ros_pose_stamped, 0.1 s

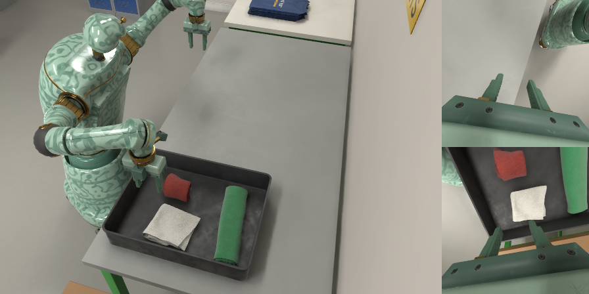R 577 -465 214, 0 -1 -100, 100 -2 0, 56. L 461 332 203, -1 0 -100, -100 -1 1, 51. Base. Camera 952 -1039 1063, -18 67 -72, 96 27 1
right_pose: {position: {x: 0.5766, y: -0.4650, z: 0.2140}, orientation: {x: 0.714, y: 0.700, z: -0.004, w: 0.003}}
right_gripper: {position: 0.0560}
left_pose: {position: {x: 0.4615, y: 0.3319, z: 0.2030}, orientation: {x: 0.709, y: -0.705, z: -0.001, w: 0.003}}
left_gripper: {position: 0.0511}
base: {forward: 0.0000, left: 0.0000, turn_left: 0.000}

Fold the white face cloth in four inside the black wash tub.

right_pose: {position: {x: 0.5772, y: -0.4649, z: 0.2054}, orientation: {x: 0.717, y: 0.697, z: -0.003, w: 0.009}}
left_pose: {position: {x: 0.4616, y: 0.3325, z: 0.2029}, orientation: {x: 0.710, y: -0.705, z: 0.000, w: 0.004}}
base: {forward: 0.0000, left: -0.0001, turn_left: 0.000}
